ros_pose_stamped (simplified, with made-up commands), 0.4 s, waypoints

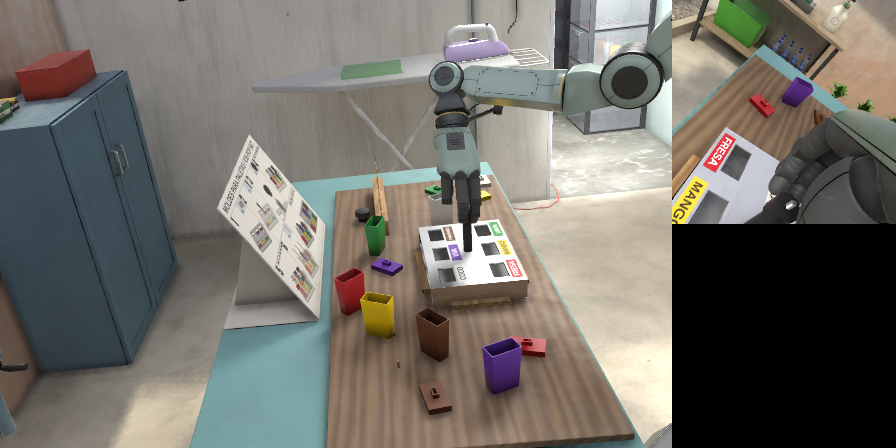R 571 -276 150, 1 0 -100, 29 96 0, 30, tips 19 31 148, 31 80 150, 9 80 150, -13 48 79. Base. Camera 986 843 724, -12 -89 -44, -97 19 -12
pose: {position: {x: 0.5713, y: -0.2762, z: 0.1498}, orientation: {x: 0.145, y: 0.989, z: 0.000, w: 0.004}}
gripper: {position: 0.0298}
thumb: {thumb_x: 0.0194, thumb_y: 0.0315, thumb_z: 0.1484}
index: {index_x: 0.0308, index_y: 0.0804, index_z: 0.1503}
middle: {middle_x: 0.0086, middle_y: 0.0803, middle_z: 0.1496}
ring: {ring_x: -0.0133, ring_y: 0.0483, ring_z: 0.0792}
base: {forward: 0.0000, left: 0.0000, turn_left: 0.000}

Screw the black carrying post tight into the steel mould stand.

pose: {position: {x: 0.5714, y: -0.2764, z: 0.1513}, orientation: {x: -0.050, y: 0.999, z: -0.001, w: -0.001}}
thumb: {thumb_x: 0.0191, thumb_y: 0.0308, thumb_z: 0.1482}
index: {index_x: 0.0307, index_y: 0.0805, index_z: 0.1503}
ring: {ring_x: -0.0134, ring_y: 0.0479, ring_z: 0.0791}
base: {forward: 0.0001, left: 0.0000, turn_left: 0.000}
